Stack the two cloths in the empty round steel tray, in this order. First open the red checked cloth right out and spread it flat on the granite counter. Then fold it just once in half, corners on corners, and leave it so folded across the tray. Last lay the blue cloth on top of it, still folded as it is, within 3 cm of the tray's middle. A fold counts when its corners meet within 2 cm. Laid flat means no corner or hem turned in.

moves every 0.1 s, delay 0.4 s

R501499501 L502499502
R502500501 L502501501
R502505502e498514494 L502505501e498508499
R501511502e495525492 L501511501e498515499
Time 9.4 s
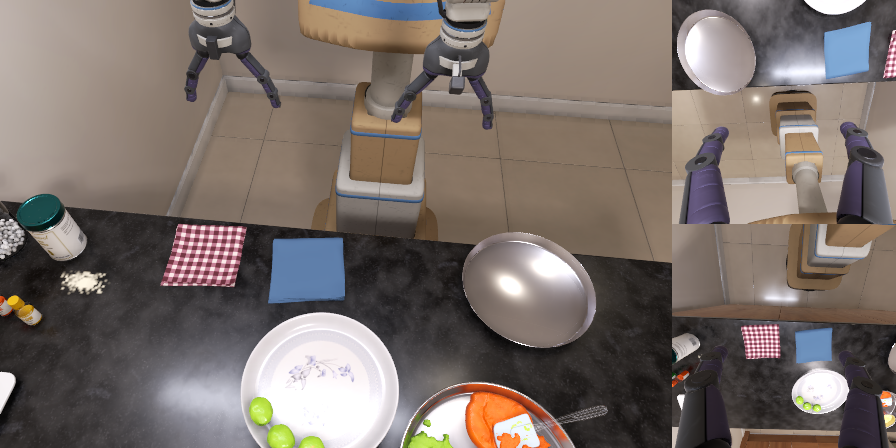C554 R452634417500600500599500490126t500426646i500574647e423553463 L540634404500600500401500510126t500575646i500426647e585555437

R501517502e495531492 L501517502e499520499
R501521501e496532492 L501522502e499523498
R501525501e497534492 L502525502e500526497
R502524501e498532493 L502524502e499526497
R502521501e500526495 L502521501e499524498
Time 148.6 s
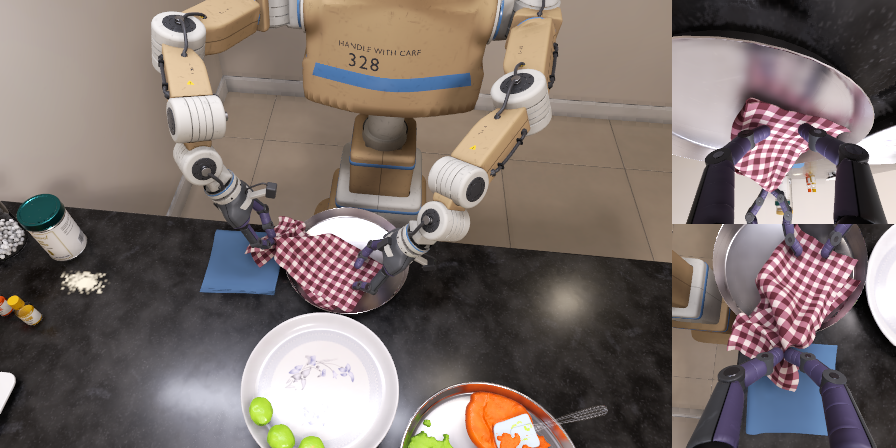C554 R463698388539592499496500400000t500491646i500507646e427626443 L508711376443582503495500400032t500525646i500477646e579640422

R503501495499494501500 L505500516501487498500
R503501495499494500500 L505500515501489498500
R503500496500494500500 L504499511501492498500
L502493506i500497501
R502499501 L502486500500500500500
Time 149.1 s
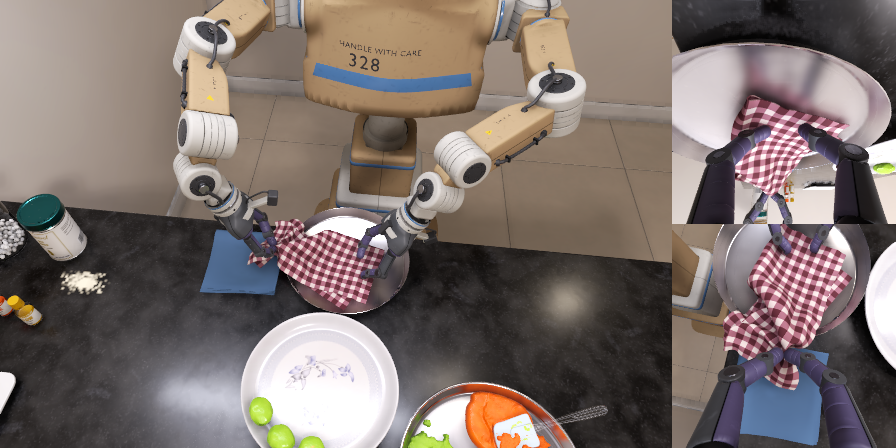C554 R463699384539592503508500400000t500491646i500507646e439626438 L511711383449586490518499402031t500525646i500477646e591638420

R501499502499500500500 L502479494500505501500i500499500
L504477490500510501500i500501499
L505478484500516501500
L506483480500520502500
L505486481500519503500
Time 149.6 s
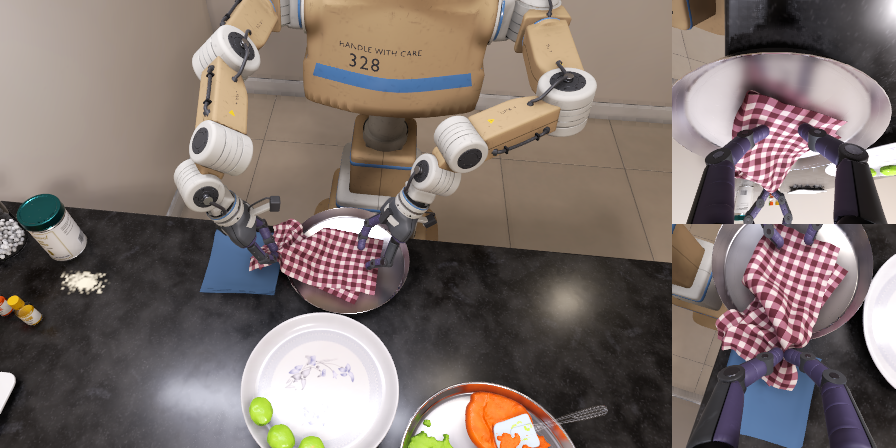C554 R464699381539592507516500401000t500491646i500507646e448628436 L512709386452587485530500404033t500524646i500475647e594636420

L504488485500516503500
L502492493499509501500
hold
hold
L502499503
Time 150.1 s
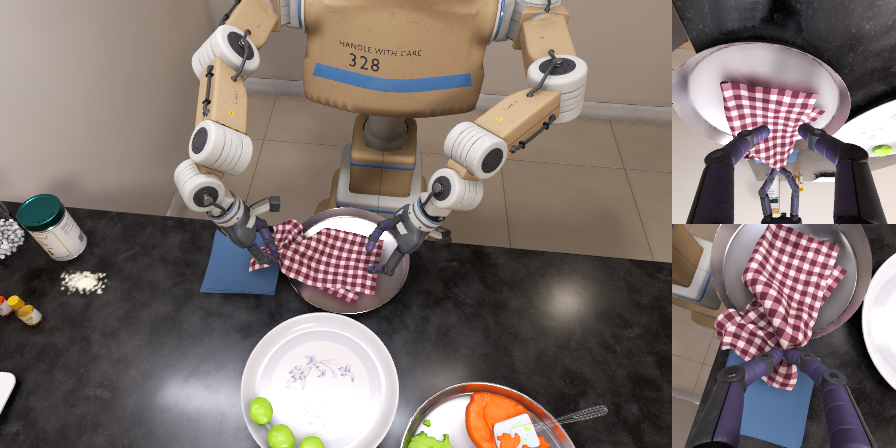C554 R464699381539592506516500401000t500491646i500507646e447628436 L514699377447585500501501400032t500524646i500476646e587631421

hold
hold
R501499504
R501499505
hold
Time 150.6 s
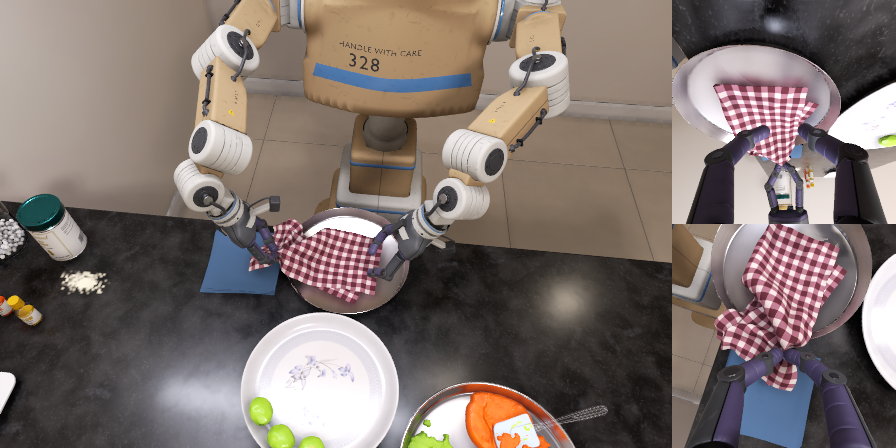C554 R464699381539592506516500401000t500491646i500507646e447628436 L514698375447585503493500400032t500524646i500476646e582630422

hold
hold
hold
hold
hold
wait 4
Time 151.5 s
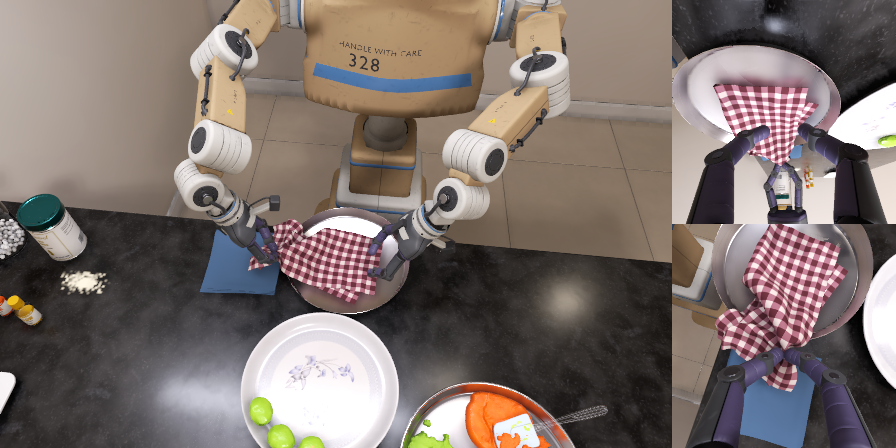C554 R464699381539592506516500401000t500491646i500507646e447628436 L514698375447585503494500400032t500524646i500476646e582630422

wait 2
L502506501500501501500
L503514500500502501500
L503521499500503501500
L503524498500504501500
L503522499
L502516501
L502511502
L502507502
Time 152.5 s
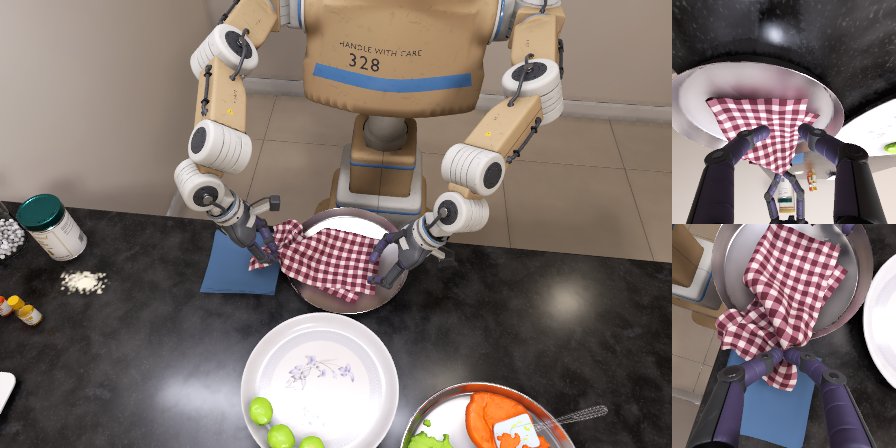C554 R464699381539592506516500401000t500491646i500507646e447628436 L515705374446584506490500400032t500524646i500476646e581634422

hold
L502502504500500500500
hold
Li500500501
Lt500501501
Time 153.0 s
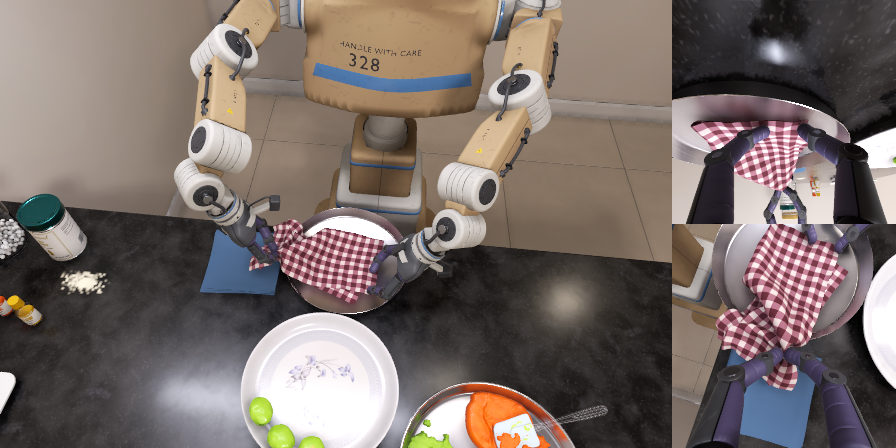C554 R464699381539592506516500401000t500491646i500507646e447628436 L515711373445584506488500401031t500524646i500476646e577641423

Lt500499501i500501501
Lt500496500i500504500
Lt500495500i500505500
Lt500494500
Lt500494500i500505500
Lt500494499i500505500
Lt500494499i500505500
Lt500494499i500505500
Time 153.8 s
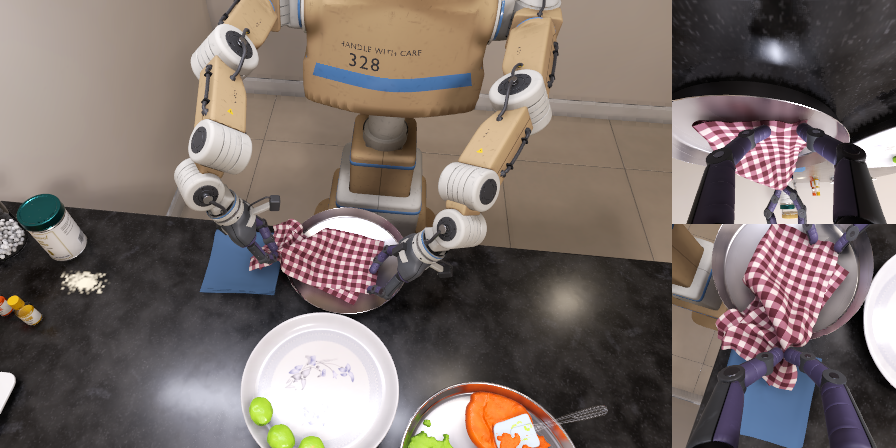C554 R464700381539592506516500401000t500491646i500507646e447628436 L515711372445583506488499401027t500522646i500478647e577641423

Lt500495500i500504500
Lt500496500i500504500
Lt500496500i500504500
Lt500495500i500504500
Li500504500
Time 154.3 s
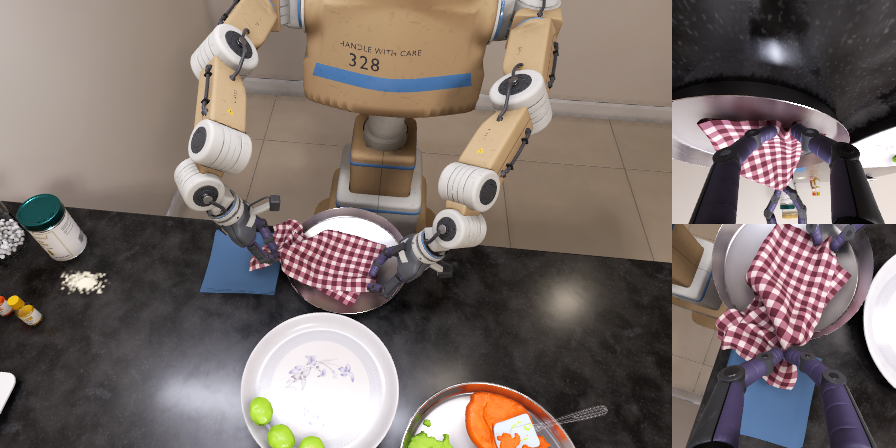C554 R464699381539592506516500401000t500491646i500507646e447628436 L515711373445583506488499401014t500515646i500485646e577641423

L502502505t500495500i500504500
Lt500495500i500505500
Lt500495500i500505500
Lt500494500i500506500
Lt500493499i500507499
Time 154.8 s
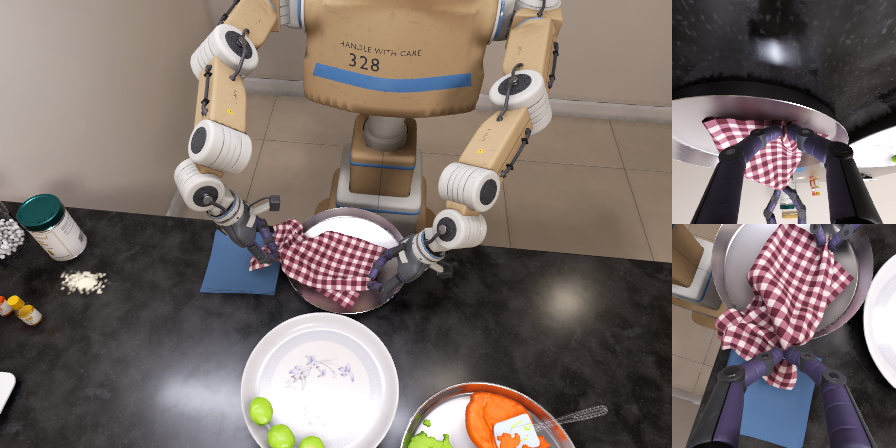C554 R464700381539592506516500401000t500491646i500507646e447628436 L515711372445583506488499401004t500511646i500490646e577641423

Lt500490496i500512495
Lt500479489i500528484
Lt500471482i500539473
Lt500469481i500541471
hold
Li500540472
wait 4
R502497503500501501500 L503496506
R504495503500502501500 L505487506501499500500
R508493503500503501500 L509476505500498500500
R513492503500503501500 L514471504t500475486i500534479
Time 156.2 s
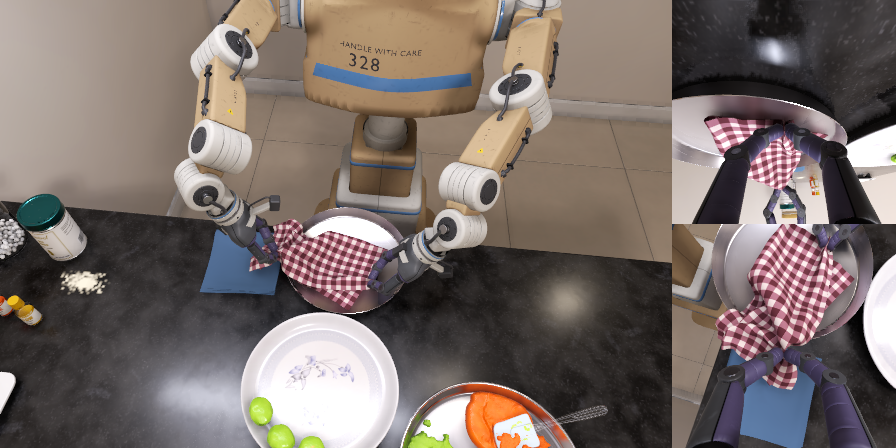C554 R464699381539592506516500401000t500491647i500507646e447628436 L515711372445583506488499401000t500508647i500493648e577640423

R520494503 L521472502500500498500t500481490i500526486
R526496502500501499500 L527475501500500497500t500483492i500522489
R531498501 L532481500500500496500
R534501501500502499500 L534488500500500495500t500480490i500526486
R535507501 L534494500500500494500t500481491i500525487
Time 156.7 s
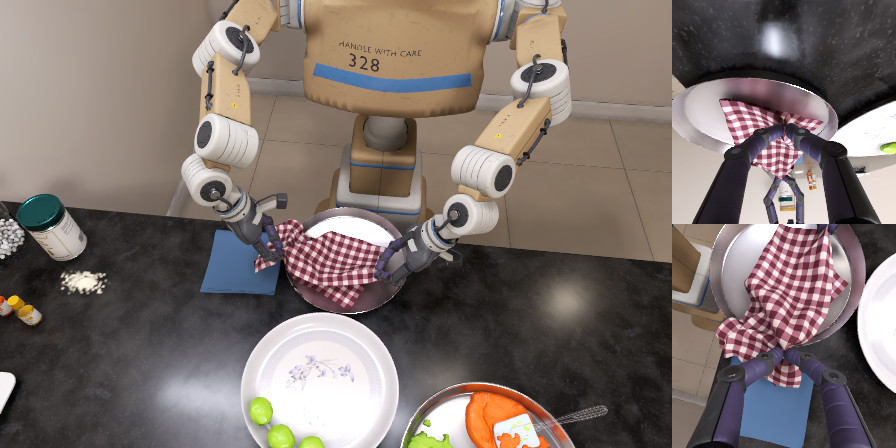C554 R468697381537593505512500401000t500491647i500507646e448626436 L519702373446584505490499401000t500508648i500493648e584634422

R534512501499502499500 L532498501500500494500t500483492i500522489
R533516501499503499500 L531500500500501495500
R530517502t500515493i500480490 L529501501500500495500
R527517502500503499500t500514493i500482491 L526503501500500495500
R523515503500503498500 L523505501500500495500
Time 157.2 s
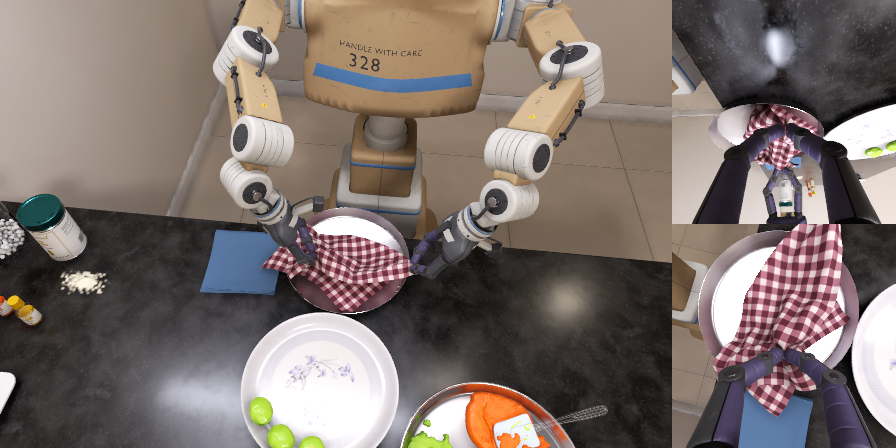C554 R485699380539592504510500400000t500491647i500507646e456628435 L536695372453588504490499400000t500508648i500492648e594625422

R521514503500502497500 L522506501499500496500
R520512503499502497500 L521505501499500497500
R516508503 L517503501
R510504503 L510501502
R505502503 L504499502
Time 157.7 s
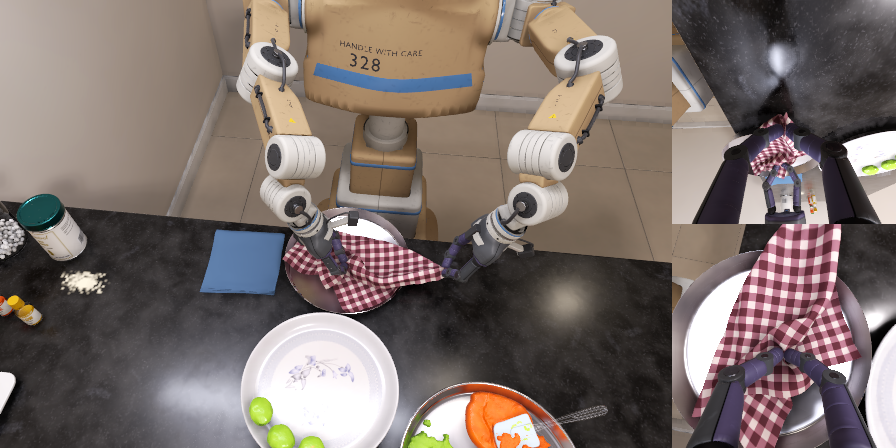C554 R500708380541591503505501400000t500491646i500507646e464635435 L551697371461592504490500401000t500508648i500492648e599623422

Rt500516492i500478489 L501499502
Rt500519490i500475486
Rt500521488i500471483
Rt500524487i500468481
Rt500526485i500465478
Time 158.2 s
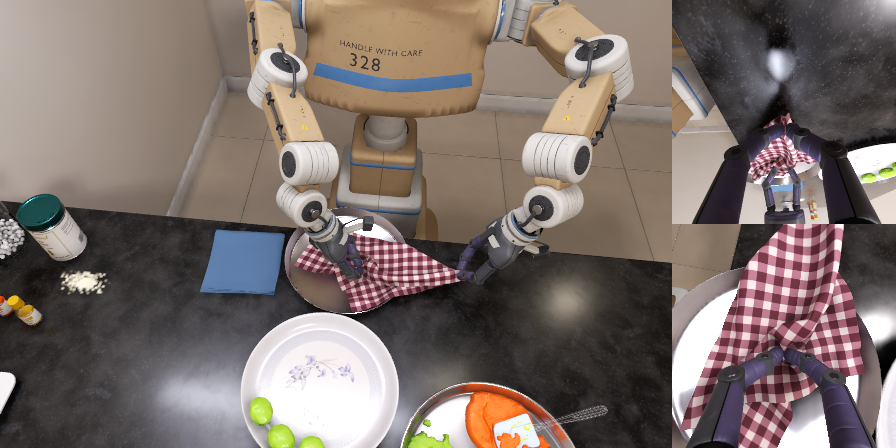C554 R507711379543590501504500400000t500491646i500507646e469639435 L557699371462593503490500401000t500508648i500492648e604623422

Rt500527484i500464476 L498498502
hold
hold
L499499502
hold
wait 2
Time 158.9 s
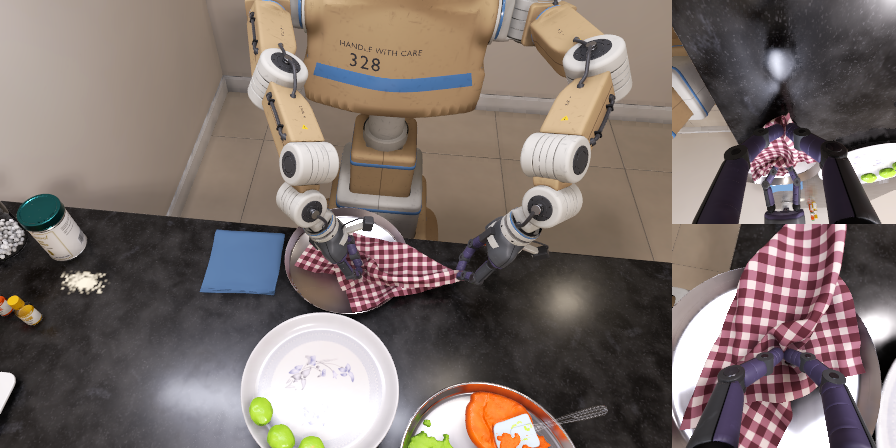C554 R507711379543590501504500400000t500491646i500507646e469639435 L557699370462593504490500401000t500508648i500492648e603623422

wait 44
Rt500525485i500466478
Rt500513492i500481489
Rt500494498i500504498
Rt500486500i500516501
Rt500484501i500518502
Rt500484502i500518502
Rt500488502i500513502
Ri500509501
Rt500498501i500499500
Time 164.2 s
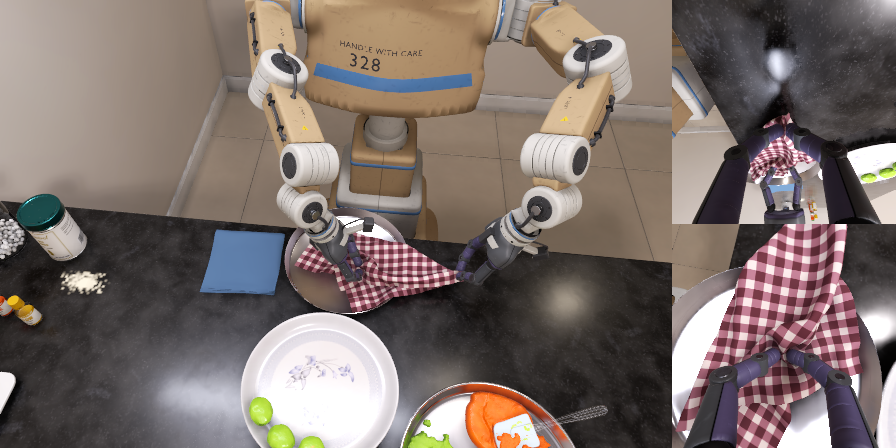C554 R507711379543590501503500400013t500485644i500514645e469639435 L557699370462593504490500401000t500508648i500492648e603623422

Rt500508499i500487497
Rt500515495i500476492
Rt500518493i500473489
Rt500511497i500485495
Rt500502501i500498501
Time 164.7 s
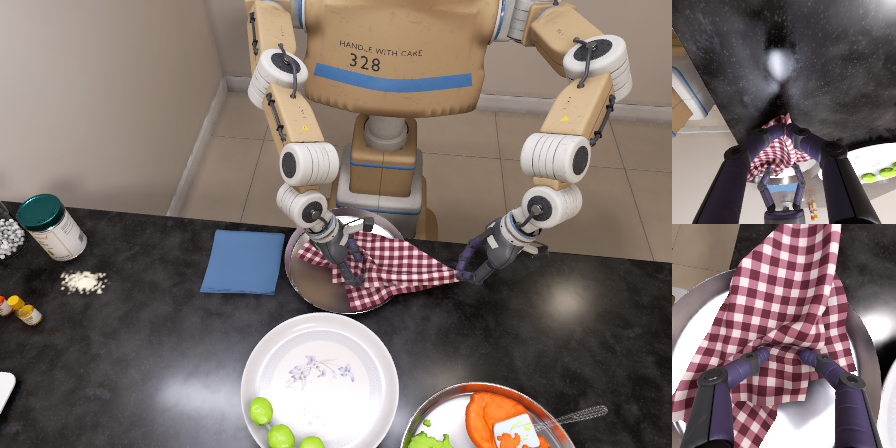C554 R507711379543590501503500400033t500475645i500525646e469639435 L557699370462593504490500401000t500508648i500492648e603623422

Rt500500502i500503503
Rt500499502i500503503
Rt500498502i500504503
Ri500504503
hold
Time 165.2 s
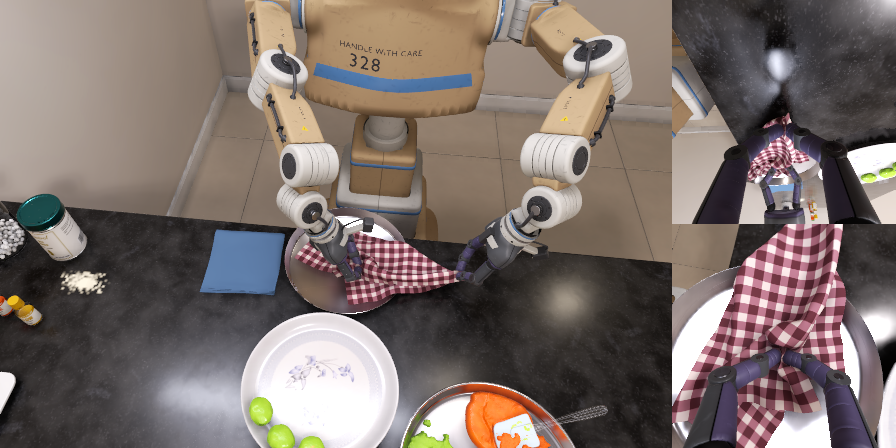C554 R507712379543590501504500400001t500489643i500506641e469639435 L557699370462593504490500401000t500508648i500492648e603623422

hold
R499498504t500498502i500502501
R499494504
R499487504
R497478504500500500500
R494473504500500501500t500497500i500504501
R490473503500499502500t500490500i500511501
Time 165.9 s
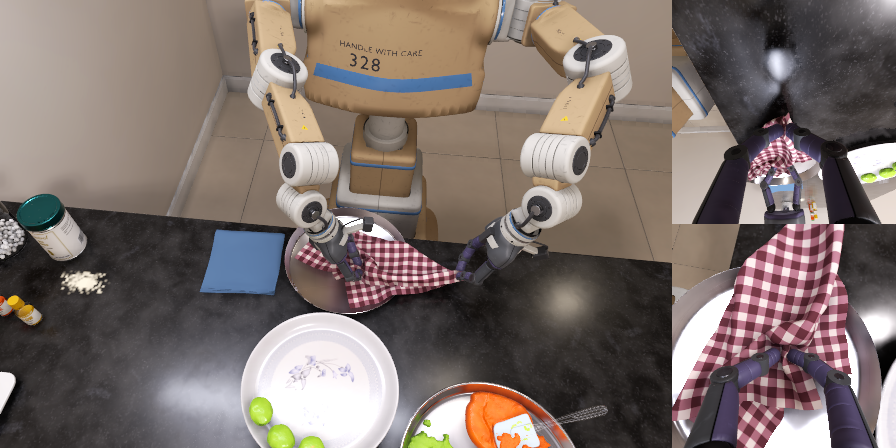C554 R506711379543590501504500400007t500487645i500511646e469639435 L557699370462593504490500401000t500508648i500492648e603623422

R487476502500498503500
R487480502500497503500
R490486502500498503500
R495493503
hold
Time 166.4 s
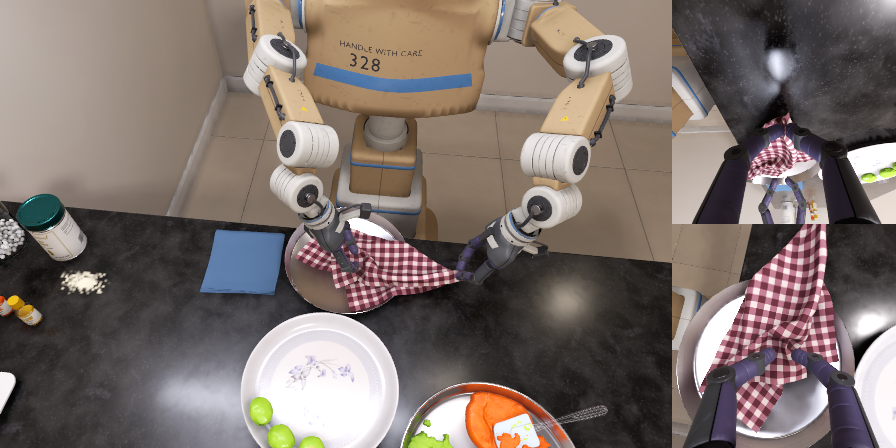C554 R504699379541591502504500400022t500480646i500518647e468632435 L557699370462593504490500401000t500508648i500492648e603623422

hold
hold
hold
hold
R498499504
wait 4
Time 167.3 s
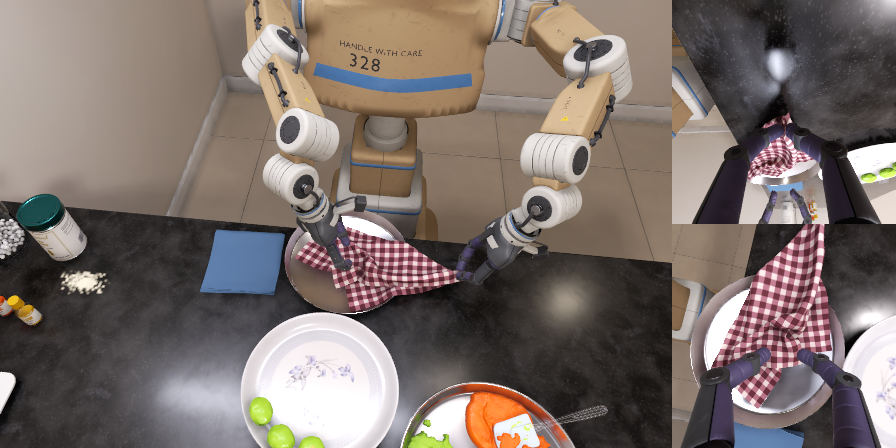C554 R500695378537593503507500400030t500476646i500523647e469628436 L557699370462593504490500401000t500508648i500492648e603623422

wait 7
R496508502500499498500
R493517500500497497500
R490526498500496495500
R490529497500496495500
R493525499500498496500
R496519501
R498512502
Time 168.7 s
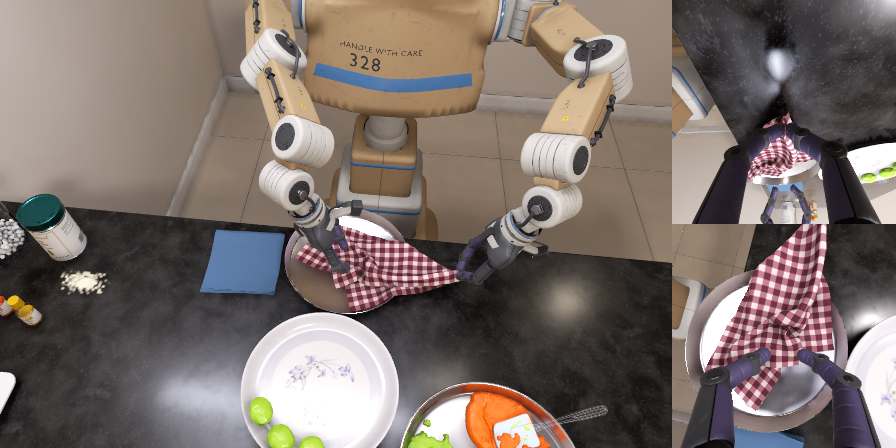C554 R499699378539592504509500400030t500476646i500523647e468631435 L557699370462593504490500401000t500508648i500492648e603623422

R500508503
R500504503
L500499502
hold
Rt500500501
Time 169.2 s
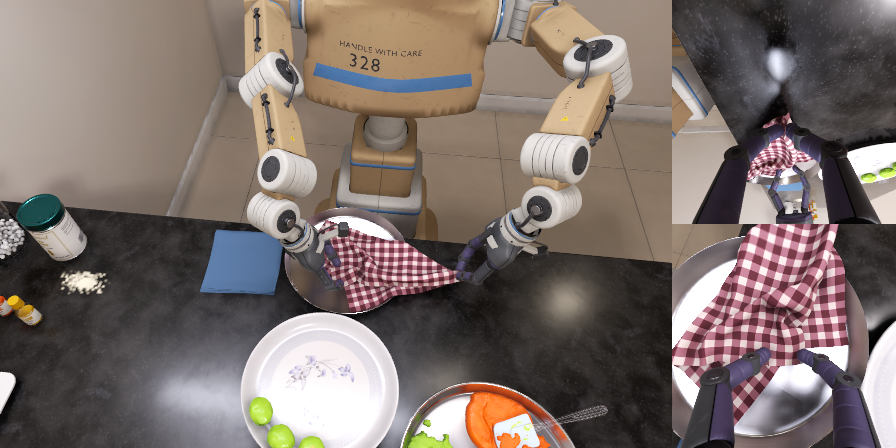C554 R496711376544590506512501401030t500476646i500523647e466641434 L556699370462593504490500401000t500508648i500492648e603623422

hold
Ri500501500
hold
R500501503t500502500i500497500
R500497503t500509497i500487496
R500494503t500515495i500477492
Rt500515495i500477491
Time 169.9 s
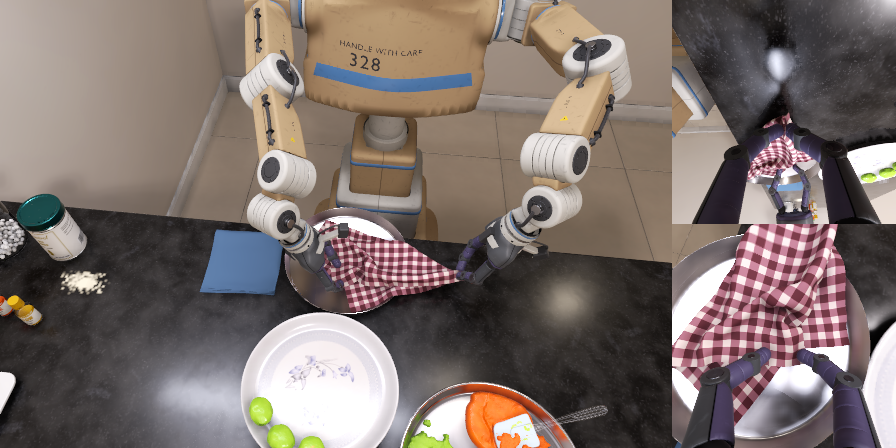C554 R496711376544589506512501401029t500477646i500523646e466641434 L557699370462593504490500401000t500508648i500492648e603623422

R499498503t500508498i500489496
R499503503t500502501i500498501
R500505504t500500501i500501502
R500503504t500499501i500502502
Rt500499501i500502502
Rt500498502i500503502
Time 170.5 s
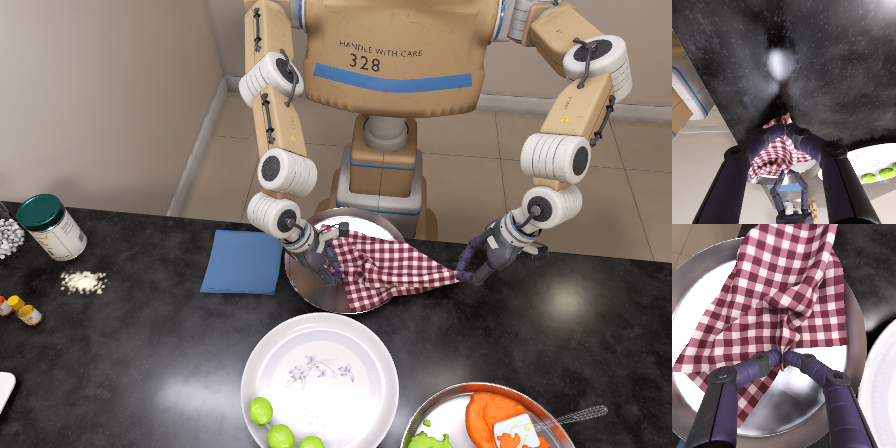C554 R496710375544590506512500401000t500489642i500506641e466640434 L557699370462593504490500401000t500508648i500492648e603623422

Ri500503502
hold
hold
hold
hold
Ri500502501
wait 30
Rt500504499i500492497
Rt500513495i500480490
Rt500521489i500469480
R499501504t500522488i500468479
hold
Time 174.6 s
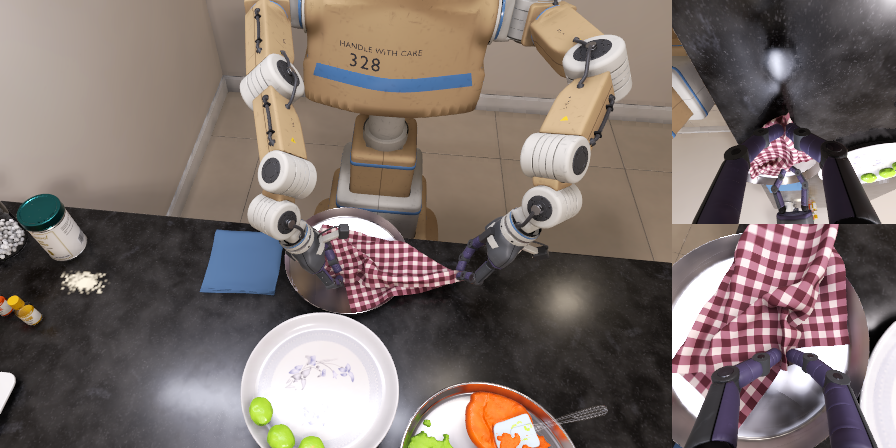C554 R496711375544590506512500401004t500489644i500510646e466641434 L557699370462593504490500401000t500508648i500492648e603623422

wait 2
R499496504 L499497503
R498490504500501500500 L498494504
R498484505499502499500 L497492505500499501500
R498479506499502498500 L497490506
R496476507500503499500 L497490506500499501500
R493475508501504501500 L497491505500499501500
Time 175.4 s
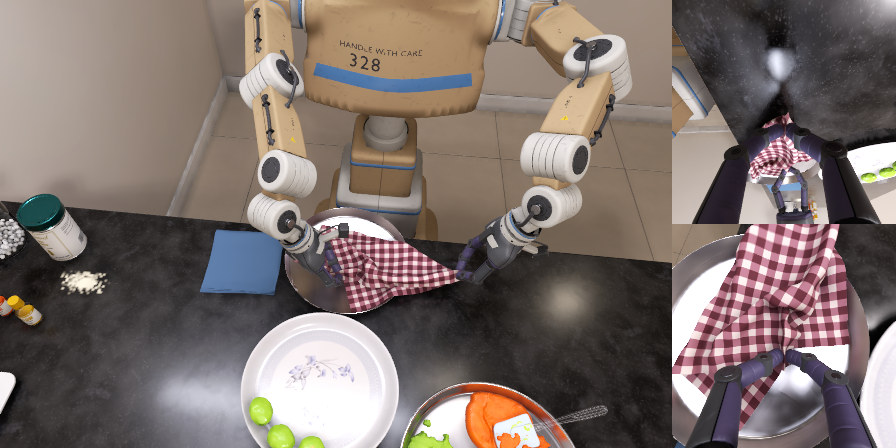C554 R496711375544590506512500401000t500492644i500508645e466641434 L556698371462593504490500401000t500508648i500492648e603623422

R491475510500505503500 L497491505501499501500
R490475512500505504500 L497491506501499501500
R491478512500504503500e486483504 L497492505500499501500
R493483510500503502500e485486504 L498494504
R496490508e490492502 L498496504
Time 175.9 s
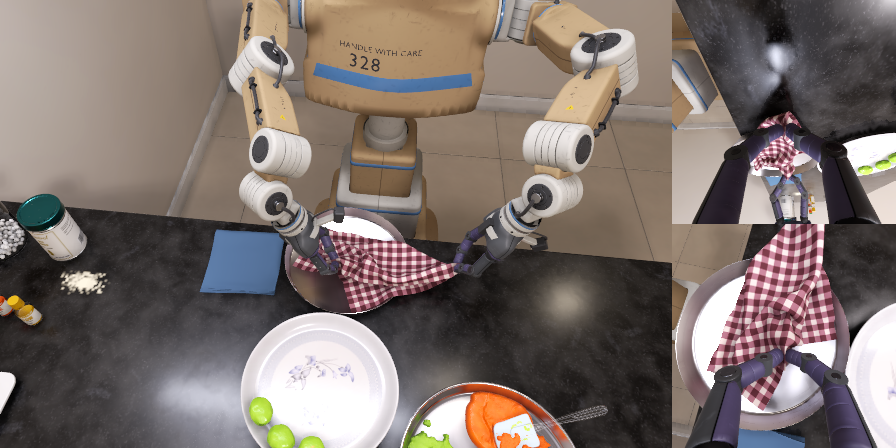C554 R494700377545589503506500400000t500492644i500508645e462633435 L555694372461592503492500400000t500508648i500492648e605621423

Re500498501
hold
R500500504 L501499502
hold
hold
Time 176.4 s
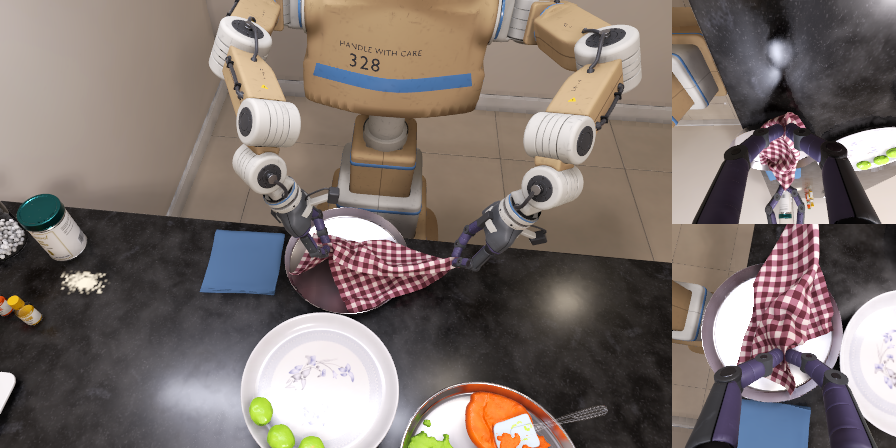C554 R490691379541591500500499400000t500492644i500508645e454624436 L553691373460591503493500400000t500508648i500492648e606619424

hold
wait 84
R497490505500503498500e491496502 L500489503500498503500
R495479506500505495500e478490505 L499479504500496506500
R493470507499507492500 L499470505500494509500
R491464508498508490500 L499464506500494510500
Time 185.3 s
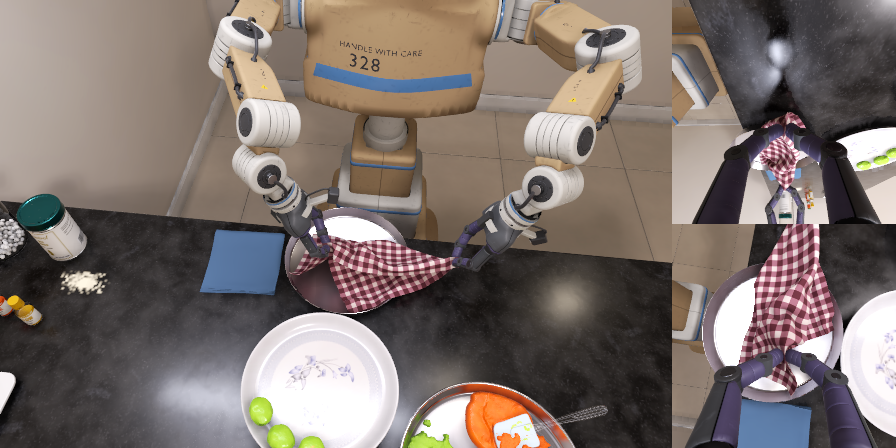C554 R490691380541591500501500400000t500492644i500508645e454624436 L554691373460591503493500400000t500508648i500492648e606619424

R490462508498507490500 L499462506500495509500
R489461506499505492500e480486512 L497461504499496508500
R488460502499503494500e496479510 L493458500499498506500
R486458498499502495500 L489457498500499504500
R484458495499501495500 L484458494
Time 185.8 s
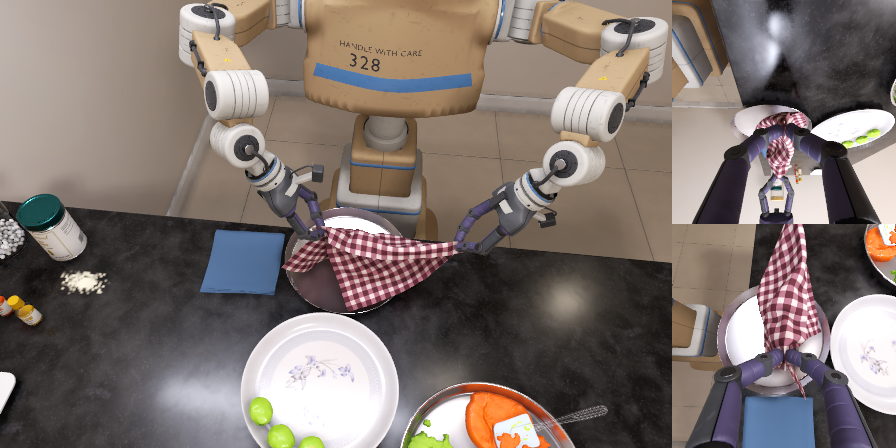C554 R487678381551586493489498401000t500492644i500508645e440620440 L553678375448585499501499400000t500508648i500492648e615617426

R483459492499500496500 L482459491500500502500
R484461489498500497500 L482461489499500502500t500482491i500524487
R485464488496501497500 L483465488498499503500t500479489i500528484
R486471488494502497500 L486471487498499505500t500477487i500531481
R488478488493502496500 L489477486497499506500t500474485i500535478
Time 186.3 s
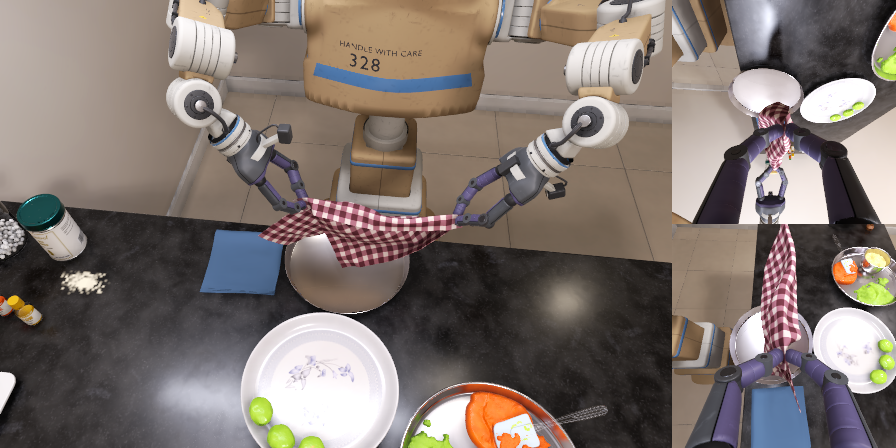C554 R480656379560579489485498401000t500492644i500508645e438609445 L547656372441581496505499400000t500508648i500492648e611608429

R490482485491503495500 L491481484496498508500t500472484i500538475
R491484484490504495500 L493484483496498509500t500470481i500540471
R493486486491504496500 L494487486497498508500
R494488491493503496500 L496489490498498506500
R497493496 L498494496498499504500i500540472
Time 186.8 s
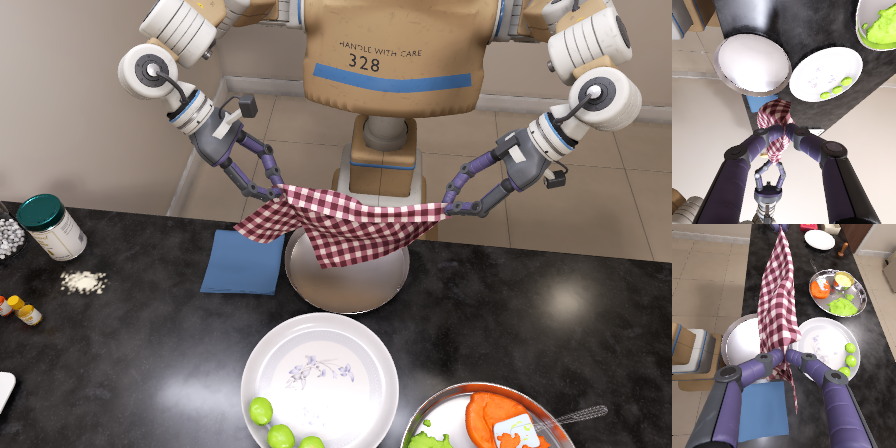C554 R472640371565574481482490402000t500492644i500508645e446606445 L539639364435576493506495400000t500508647i500492648e591604430

R500498501498500499500
R502500503499500500500 Lt500472483i500537475
Lt500478488i500530483
R501499503 Lt500483492i500522489
hold
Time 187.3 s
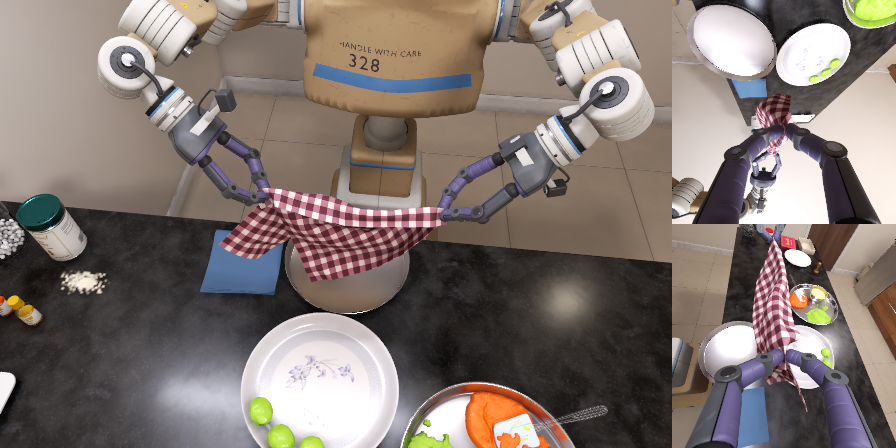C554 R469634364568567470477481405000t500492644i500508645e444608444 L536634357428569488509492401000t500508647i500493648e588609428

hold
L502501505
hold
hold
hold
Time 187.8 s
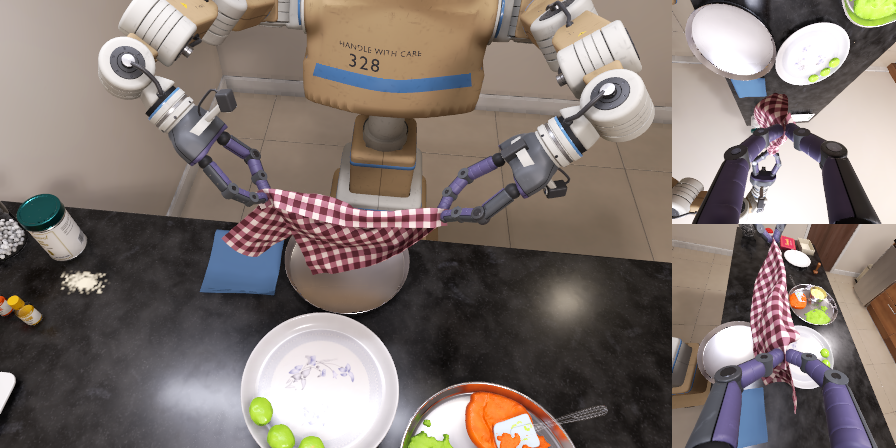C554 R469634364568567469477480405000t500492644i500508645e444608444 L536634357428568488509492401000t500508648i500492648e588609428

hold
hold
hold
hold
hold
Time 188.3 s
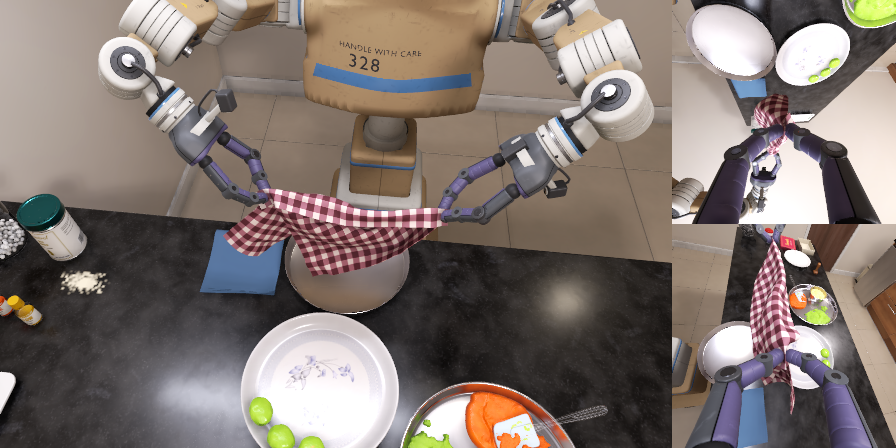C554 R469634364568567469477480405000t500492644i500508645e444608444 L537634357428568488509492401000t500508648i500492648e588609428

hold
hold
hold
hold
hold
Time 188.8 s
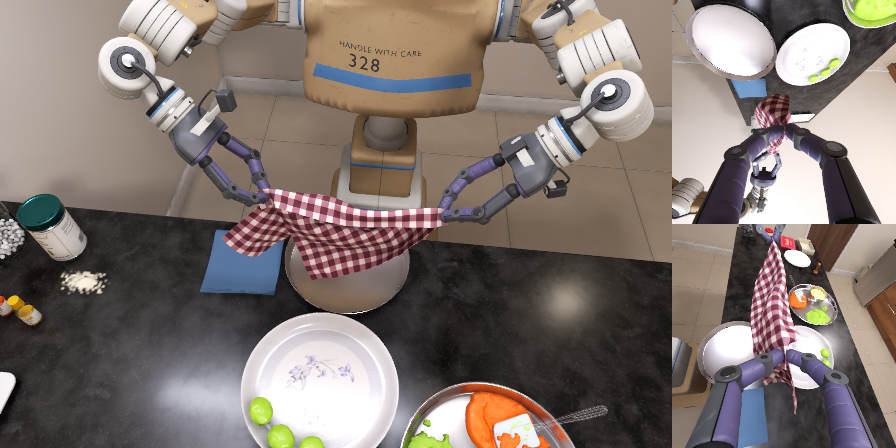C554 R469634364568567469477480405000t500492644i500508645e444608444 L537634357428568488509492401000t500508648i500492648e588609428

hold
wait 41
R505509506502500499500 L501497506501500500500
R508521508504499497500 L501494509
R511530510505498496500 L501491512501501501500
R513537511507498495500 L500489514501502501500
